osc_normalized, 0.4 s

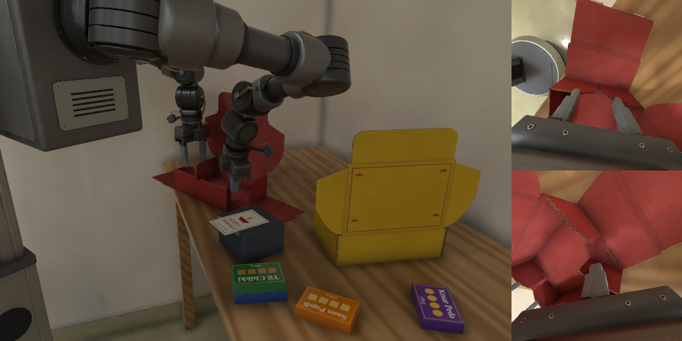R 487 -70 61, 19 28 -94, -47 -81 -34, 0. L 546 154 82, 1 -1 -100, 100 -9 1, 60. Base. Camera -267 -739 475, 74 58 -34, 62 -79 0

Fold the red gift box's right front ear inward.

[0.047, -0.562, 0.070, -0.161, -0.054, 0.165, 1.00, 0.000, 0.000, 0.000, 0.000, 0.000, 0.000, -0.13, 0.000, 0.000, 0.000]
